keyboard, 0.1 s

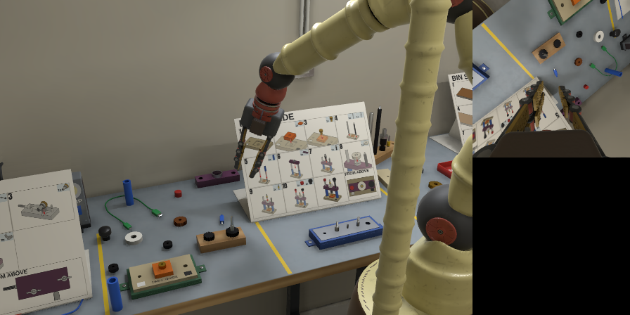R 12 556 1084, -26 94 20, -92 -30 24, 32. Base. Camera 765, -1 44 90, 100 3 0

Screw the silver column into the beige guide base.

> d17 r9 w15 e1
